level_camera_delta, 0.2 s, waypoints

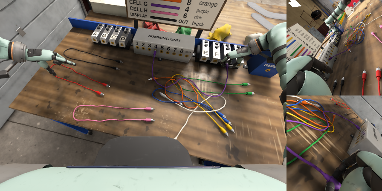R 423 487 416, -1 100 -8, -97 0 23, 2, tips 17 29 90, 16 48 92, 5 38 53. L -319 387 322, 28 95 9, -91 30 -28, 60, tips 13 11 103, 13 -87 104, 5 -37 63. Base. Head 0 57. Camera 529, 0 89 46, 100 0 0

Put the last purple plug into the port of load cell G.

R500501498500500500498t500518489i504481485m500500501 L501500502500500500501t500500500i500498500m500500500
